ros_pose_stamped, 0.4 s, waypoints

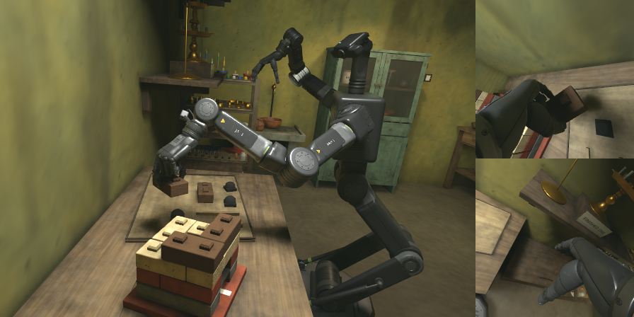R 406 -162 1240, 0 0 -100, 100 0 0, 96, tips 15 -12 123, 21 106 124, 4 106 125, -13 107 122, -28 104 102. L 551 572 978, 0 0 -100, -63 -78 0, 33, tips 16 -14 125, 14 -80 125, 7 -45 63, -10 -43 56, -22 -42 51. Base. Camera 203 1328 1324, 19 -93 -31, -97 -23 8
right_pose: {position: {x: 0.4062, y: -0.1620, z: 1.2403}, orientation: {x: -0.707, y: -0.707, z: 0.001, w: 0.000}}
right_gripper: {position: 0.0960}
right_thumb: {thumb_x: 0.0150, thumb_y: -0.0120, thumb_z: 0.1231}
right_index: {index_x: 0.0211, index_y: 0.1056, index_z: 0.1242}
right_middle: {middle_x: 0.0040, middle_y: 0.1063, middle_z: 0.1253}
right_ring: {ring_x: -0.0125, ring_y: 0.1067, ring_z: 0.1216}
right_little: {little_x: -0.0281, little_y: 0.1044, little_z: 0.1022}
left_pose: {position: {x: 0.5514, y: 0.5720, z: 0.9784}, orientation: {x: -0.943, y: 0.333, z: -0.001, w: 0.001}}
left_gripper: {position: 0.0333}
left_thumb: {thumb_x: 0.0155, thumb_y: -0.0141, thumb_z: 0.1246}
left_index: {index_x: 0.0137, index_y: -0.0798, index_z: 0.1253}
left_middle: {middle_x: 0.0066, middle_y: -0.0451, middle_z: 0.0630}
left_ring: {ring_x: -0.0103, ring_y: -0.0427, ring_z: 0.0561}
left_little: {little_x: -0.0217, little_y: -0.0417, little_z: 0.0514}
base: {forward: 0.0000, left: 0.0000, turn_left: 0.000}

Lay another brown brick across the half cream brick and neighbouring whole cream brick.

right_pose: {position: {x: 0.4060, y: -0.1622, z: 1.2404}, orientation: {x: -0.707, y: -0.707, z: 0.001, w: 0.000}}
right_thumb: {thumb_x: 0.0149, thumb_y: -0.0120, thumb_z: 0.1231}
left_pose: {position: {x: 0.4888, y: 0.6442, z: 1.0064}, orientation: {x: -0.983, y: 0.183, z: 0.001, w: -0.001}}
left_gripper: {position: 0.0182}
left_thumb: {thumb_x: 0.0166, thumb_y: -0.0382, thumb_z: 0.1196}
left_index: {index_x: 0.0169, index_y: -0.0550, index_z: 0.1205}
left_middle: {middle_x: 0.0066, middle_y: -0.0448, middle_z: 0.0629}
left_ring: {ring_x: -0.0101, ring_y: -0.0423, ring_z: 0.0560}
left_little: {little_x: -0.0213, little_y: -0.0417, little_z: 0.0514}
base: {forward: 0.0000, left: -0.0001, turn_left: 0.000}
